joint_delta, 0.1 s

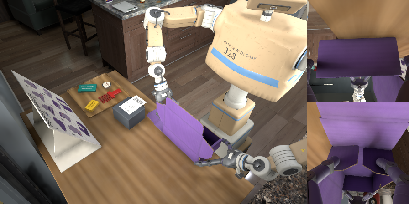R joints 97 28 -116 92 -35 15 -20, 444 -87 51, 6 54 -84, -100 2 -5, 67, tips 0 -42 146, 0 42 147. L joints 84 44 -115 82 -18 39 -36, 440 153 42, 0 -83 -56, 100 0 0, 126, tips 0 87 138, 0 -87 139. Torso joints 552. Base. Camera 944 376 830, -46 -54 -71, -77 64 1

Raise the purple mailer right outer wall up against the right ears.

Rt500500500i500499500 L502504500503499501499500t500499501i500501501 B500500500
